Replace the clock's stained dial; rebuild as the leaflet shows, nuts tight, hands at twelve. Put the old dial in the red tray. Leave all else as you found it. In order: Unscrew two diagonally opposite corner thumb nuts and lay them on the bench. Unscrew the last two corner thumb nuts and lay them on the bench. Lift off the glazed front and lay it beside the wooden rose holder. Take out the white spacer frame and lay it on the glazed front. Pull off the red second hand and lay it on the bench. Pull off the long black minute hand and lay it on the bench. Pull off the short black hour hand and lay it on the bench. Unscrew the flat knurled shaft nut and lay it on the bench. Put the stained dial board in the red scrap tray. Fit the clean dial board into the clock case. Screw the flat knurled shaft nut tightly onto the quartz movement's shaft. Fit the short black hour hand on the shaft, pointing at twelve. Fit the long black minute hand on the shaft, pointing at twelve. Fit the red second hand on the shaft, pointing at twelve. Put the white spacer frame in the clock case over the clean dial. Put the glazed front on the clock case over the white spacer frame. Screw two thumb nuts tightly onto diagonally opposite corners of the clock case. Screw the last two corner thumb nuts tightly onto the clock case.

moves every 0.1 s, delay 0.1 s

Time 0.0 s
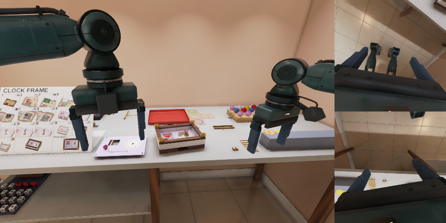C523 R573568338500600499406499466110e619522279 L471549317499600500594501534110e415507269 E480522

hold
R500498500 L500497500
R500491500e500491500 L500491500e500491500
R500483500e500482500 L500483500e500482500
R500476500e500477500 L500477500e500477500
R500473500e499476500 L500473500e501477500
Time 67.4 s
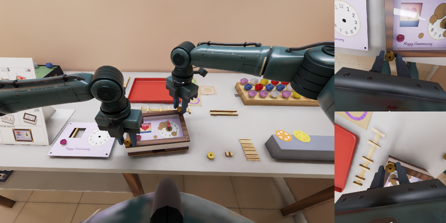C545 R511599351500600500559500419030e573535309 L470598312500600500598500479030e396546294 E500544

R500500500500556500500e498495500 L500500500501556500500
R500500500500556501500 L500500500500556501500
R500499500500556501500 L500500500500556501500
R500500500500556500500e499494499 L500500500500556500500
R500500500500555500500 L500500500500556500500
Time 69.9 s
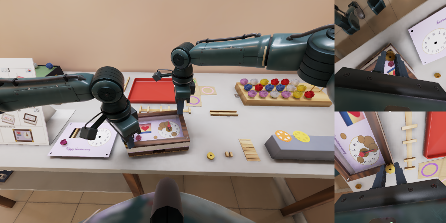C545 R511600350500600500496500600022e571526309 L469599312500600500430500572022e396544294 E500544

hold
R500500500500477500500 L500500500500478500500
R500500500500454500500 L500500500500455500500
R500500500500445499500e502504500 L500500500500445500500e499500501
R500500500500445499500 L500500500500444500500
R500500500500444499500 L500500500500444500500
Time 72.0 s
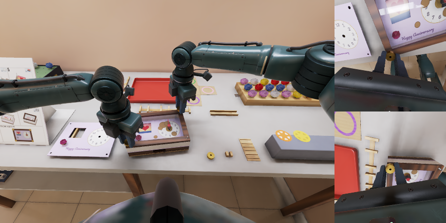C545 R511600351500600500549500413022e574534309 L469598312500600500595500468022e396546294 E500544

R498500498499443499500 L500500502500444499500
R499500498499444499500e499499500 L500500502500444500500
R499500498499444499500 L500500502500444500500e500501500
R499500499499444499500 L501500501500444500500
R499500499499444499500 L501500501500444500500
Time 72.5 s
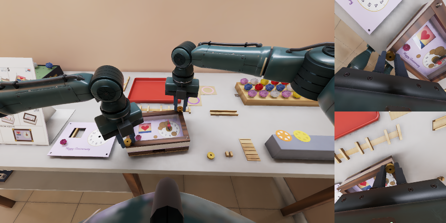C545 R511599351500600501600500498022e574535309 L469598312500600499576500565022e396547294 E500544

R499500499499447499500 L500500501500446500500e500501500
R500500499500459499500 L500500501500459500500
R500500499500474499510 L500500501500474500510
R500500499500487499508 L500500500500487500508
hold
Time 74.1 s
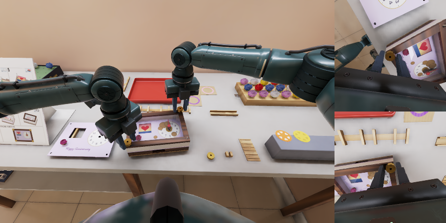C545 R511600350500600500600500509030e574536309 L469598312500600500569500573030e396547294 E500544

R500500500501556500500e499495500 L500500500500556500500
R500501500500556500500 L500500500500556500500
R499500500500556501500 L500500500500556500500
R500499500500555501500e500496500 L500500501500555500500e501496501
R501500500500556500500 L501500500500556500500
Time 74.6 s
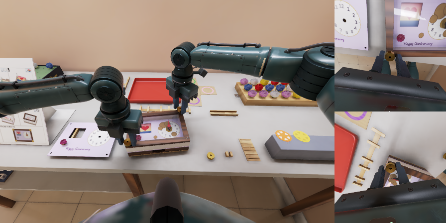C545 R511600350500600500559500419030e573535309 L469598312501600500598499479030e396547294 E500544

R500500500500556500500 L500499500501556500500
R500501500500556500500e500496499 L500500500501556500500
R500500500500555500500 L500500500500556500500
R500499500501555500500 L500500500500556501500
R500499500501556501500e500495500 L500500500501555500500e500496501
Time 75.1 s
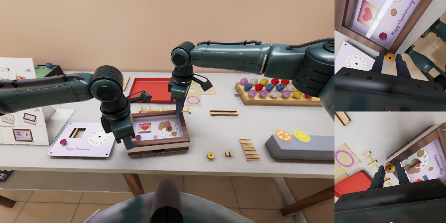C545 R511600350500600500461500408030e573533309 L470598312501600500532499405030e396546294 E500544

R500500501500556501500 L500500500501555500500
R500500500500556501500 L500500500500556500500
R500500500500556500500e498496500 L500500500500556500500
R500500500500556500500 L500500500500556500500
R500500500500556501500e498494500 L500500500501556500500
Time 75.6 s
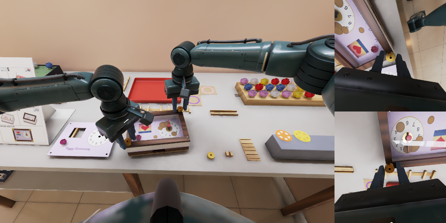C545 R511599350500600500401500486030e573531309 L470598312500600499435500424030e396545294 E500544

R500500500500556501500 L500500500501556500500
R500500500500555500500 L500500500501556500500
R499500500500555500500e498494499 L500500500500556500500e500496500
R500500500501556501500 L500500500500556500500
R500499500501554501500 L500500500501553500500
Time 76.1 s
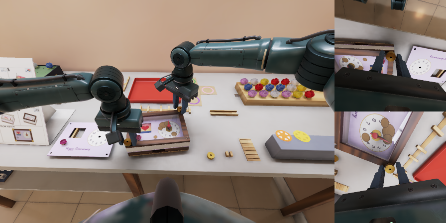C545 R511600350500600499437501577030e572528309 L470598312500600500401500517030e396544294 E500544

R500500500500541500500e498495499 L500500500501540500500
R500500500500526500500 L500500500500525500500
R500500500500512500500 L500500500500513500500
hold
R500500500500500500500
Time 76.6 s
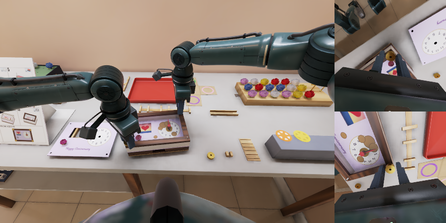C545 R511599350500600500496500600030e571526309 L470598312500600500431500572030e396544294 E500544

R500500500500500500470 L500500500500499500470
hold
hold
hold
hold
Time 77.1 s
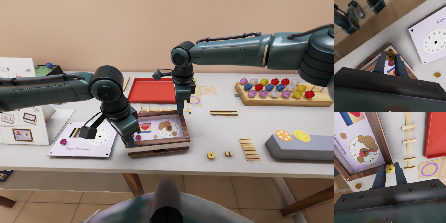C545 R511599350500600500496500600022e571526309 L470598312500600500431500572022e396544294 E500544

hold
R500500500500477500500 L500500500499477500500
R500500500500454500500 L500500500499454500500
R500500500500445500500e502504500 L500500500499445500500e501499499
R500500500500445499500 L500500499500445500500
R500500500500444499500 L500500499500445500500
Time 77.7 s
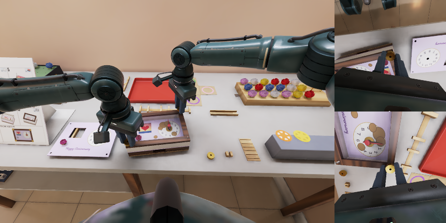C545 R511599350500600500438500578022e572528309 L469598312500600500401500517022e396544294 E500544

R500500500500444499500e500505501 L500500500499444500500
R500500500500444499500 L500500500499444499500e501498500
R500500500500444499500 L500500500500444499500
R500500500500444499500e499503501 L500500500500444500500
R500500500500444499500 L501500500500444500500
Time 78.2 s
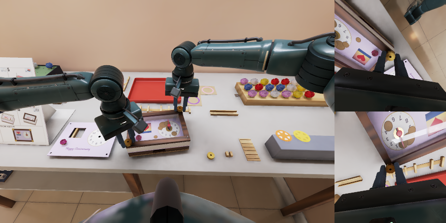C545 R511599351499600500401499487022e573531309 L469598312500600500435500424022e396544294 E500544

R500500500500444499500 L501500501500444500500
R499500500500444499500e498503501 L501500501500444500500
R499500499500444499500 L501500501500444499500
R499500499500444499500 L501500501500444499500e501501500
R499500499500444499500 L501500501500444500500
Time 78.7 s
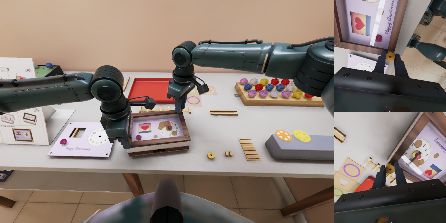C545 R511599351499600500451500413022e573533309 L469598312500600500521500402022e396545294 E500544

R498500499500444499500e499501500 L501500502500444499500
R498500498500444499500 L501500502500444499500
R498500498500444499500 L500500502500444500500e499498500
R498500498500444499500 L501500502500444500500
R498500498500443500500e499501501 L500500502500444499500
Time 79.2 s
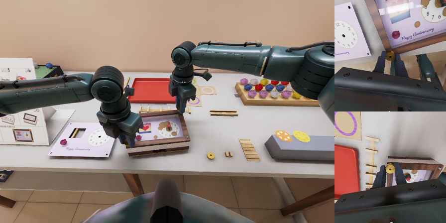C545 R511599351500600500549500413022e573534309 L469598312500600499595500468022e396546294 E500544

R498500498499443500500 L500500502501444499500
R499500498499444499500 L501500502501444500500
R499500498499444499500e499501500 L501500501500444500500
R499500498499444499500 L501500501500444500500e499501500
R499500498499444499500 L500500501500444500500
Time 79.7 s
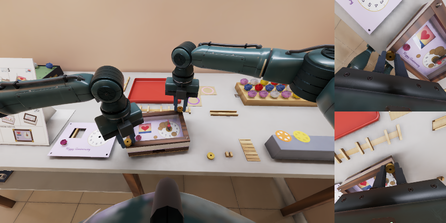C545 R511599351500600501600500498022e574535309 L470598312500600499576500565022e396547294 E500544

R499500499499446499500 L500500501500446500500
R500500499500459499500 L500500501500459500500
R500501499500474499510 L500500500500474500510
R500501499500487499508 L500500500500488500508
L500500500500496500500
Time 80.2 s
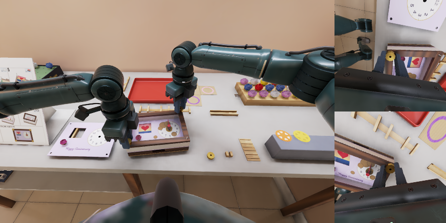C545 R511599351500600500570500571025e574537309 L470598312500600500505500600028e396548294 E500544

hold
hold
hold
R500499500500523500500e499496500 L500500500500523500500e499496500
R500499500500546501500 L500500500500546500500
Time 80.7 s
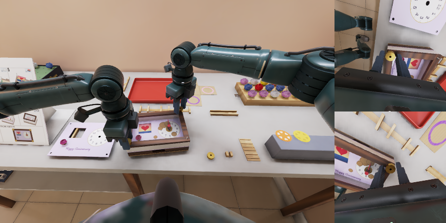C545 R511599350500600500576500565030e574536309 L470598312500600500514500599030e396547294 E500544

R500500500500556501500e500497500 L500500500500555500500
R500501500500556500500 L500501500500556500500
R500500500500556500500 L500500500501556500500
R500500500500557500500e499498500 L500500500500556500500
R500500500500557500500 L500500500500556500500
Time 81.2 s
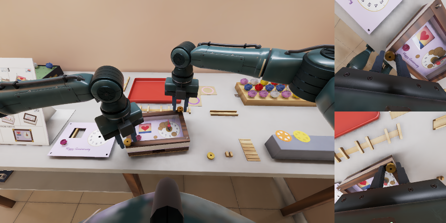C545 R511599350500600500595500468030e574536309 L470598312500600500592500539030e396547294 E500544

R500500500501556500500e499495500 L500500500500556500500e499497500
R500500500501556501500 L500500500500556500500
R500499500501556501500 L500500500500556500500
R500500500500556501500e499496500 L500500500500556500500
R500500500500556500500 L500500500501555500500
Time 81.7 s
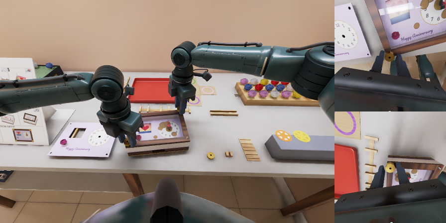C545 R511599350500600501530501405030e574534309 L470598312500600499586500450030e396546294 E500544

R500500500500557500500 L500500500501555500500e500497500
R500500501500557501500 L500500500500556500500
R500500501500556501500e499497500 L500500500500556500500
R500500500500556501500 L500500500500556500500
R500499500500556500500e499494499 L500500500501556500500
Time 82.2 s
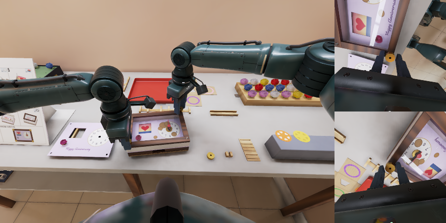C545 R511599351500600500426500433030e573532309 L470598312500600500491500400030e396545294 E500544

R500500500500556500500 L500500500501556500500
R500500500500556501500 L500500500500556500500e499496500
R500500500500556501500 L500500500500556501500
R500500500500557500500e499495499 L500500500501555500500
R500500500500554500500 L500500500501556500500
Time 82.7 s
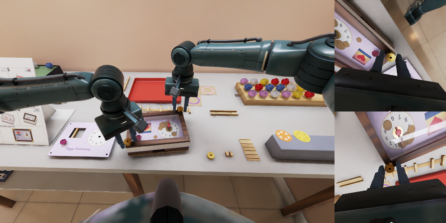C545 R511599351500600500402500520030e573531309 L470598312500600500415500447030e396544294 E500544

R500500500501541500500 L499500500500556500500
R500500500500526500500e500496499 L500500500500556500500
R500500500500512500500 L500500500500556500500
L500500500501553500500
L500500500501540500500
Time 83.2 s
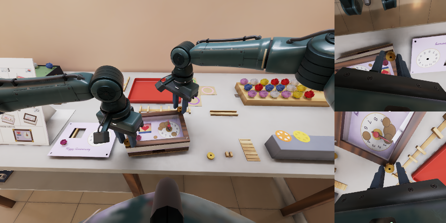C545 R511600351501600500426500568030e572529309 L470598312500600500416500554030e396545294 E500544

R500500500500500501500 L500500500500526500500
L500500500500513500500
R500500500500500500500
hold
R500500500500500500470 L500500500500499500470
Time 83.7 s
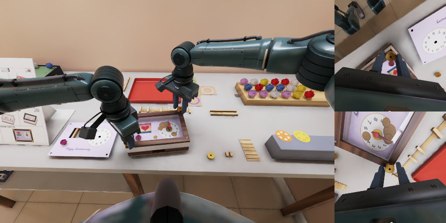C545 R511600351500600500426500568030e572529309 L470598312500600500431500572030e396545294 E500544

hold
hold
hold
hold
hold
R500500500500477500500 L500500500500477500500e499496500
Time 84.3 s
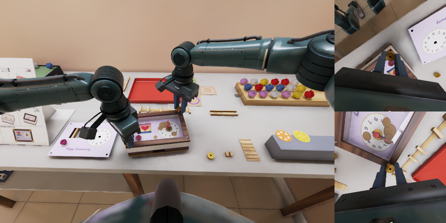C545 R511600351500600500426500568022e572529309 L469598312500600500430500572022e396545294 E500544

R500500500500454499500 L500500500499454500500
R500500500500445499500e501503500 L500500500499444500500
R500500500500444499500 L500500500500443500500
R500500500500443499500 L501500500500443500500
R500500500500444499500e501504500 L501500500500444499500
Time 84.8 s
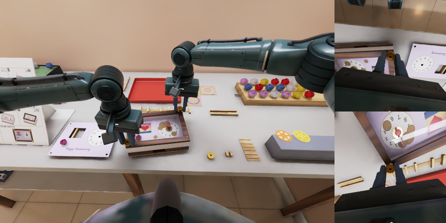C545 R511599351500600500401500490022e573531309 L469598312500600500400500495022e396545294 E500544

R500500500500444499500 L501500500500443499500e501500500
R499500499500444499500 L501500500500443500500
R499500499500444499500 L501500500500443499500
R499500499500443499500e499502500 L501500500500443499500e498500499
R499500499500443499500 L501500500500443499500
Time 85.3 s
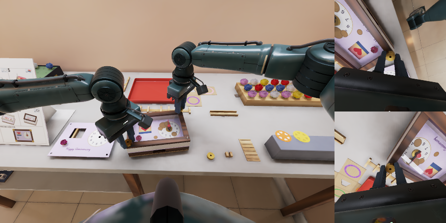C545 R511600351499600500448500414022e574533309 L469598312500600500445500416022e396545294 E500544

R499500499500443499500 L501500501500443499500
R499500499500444499500e500502500 L501500501500443499500
R499500499500444499500 L501500501500443499500
R499500499500443499500 L501500501500443499500e500498500
R499500499500443499500e500502500 L501500502500443499500
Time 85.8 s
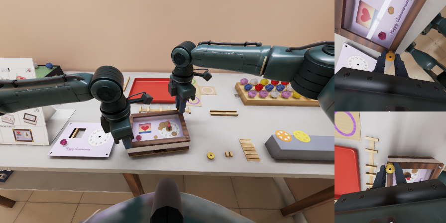C545 R511599351500600500557500418022e574535309 L469598312500600500554500416022e396545294 E500544

R500500499500444499500 L501500501500443499500
R499500499499444500500e500500500 L501500502500443500500
R499500499499444500500 L500500502500443500500
R499500499499444500500 L500500502501443500500
R500501499500443500500e501501500 L500500501501443500500
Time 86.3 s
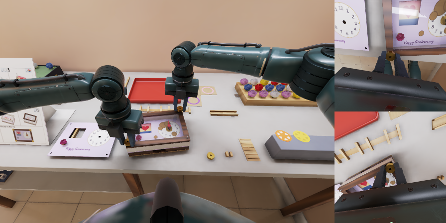C545 R511599351500600500600500497022e573536309 L469598312500600499600500495022e396546294 E500544

R500501499500446500500 L500500501500446500500
R500500499500459499500 L500500501500458499500
R500500499499474499500 L500500501501474500500e500497500
R499500499499488500500 L500500501501488500500
L500500501500496500500
